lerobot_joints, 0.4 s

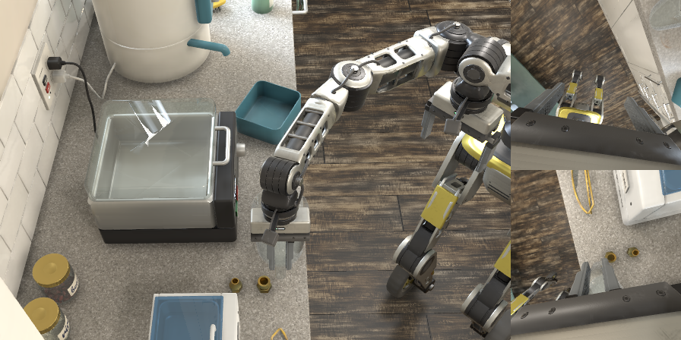R joints 98 15 -98 34 -73 78 -27, 662 -167 103, 21 20 -96, 70 -71 0, 22. L joints 132 9 -91 85 -49 98 -101, 341 -28 292, 0 0 -100, 0 -100 0, 110. Torso joints 406. Camera 1122 273 1174, -43 -47 -77, -71 70 -3
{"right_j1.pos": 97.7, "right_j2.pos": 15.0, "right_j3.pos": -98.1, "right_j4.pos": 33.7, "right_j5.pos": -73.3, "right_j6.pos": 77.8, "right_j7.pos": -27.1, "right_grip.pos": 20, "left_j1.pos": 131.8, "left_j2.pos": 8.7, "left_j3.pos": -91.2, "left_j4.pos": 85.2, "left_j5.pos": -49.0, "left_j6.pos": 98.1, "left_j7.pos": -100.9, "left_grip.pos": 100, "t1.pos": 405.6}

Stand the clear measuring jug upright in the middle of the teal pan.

{"right_j1.pos": 103.0, "right_j2.pos": 27.5, "right_j3.pos": -98.3, "right_j4.pos": 52.5, "right_j5.pos": -74.1, "right_j6.pos": 79.1, "right_j7.pos": -19.4, "right_grip.pos": 0, "left_j1.pos": 131.9, "left_j2.pos": 8.8, "left_j3.pos": -91.1, "left_j4.pos": 85.2, "left_j5.pos": -49.0, "left_j6.pos": 98.1, "left_j7.pos": -100.8, "left_grip.pos": 100, "t1.pos": 405.7}
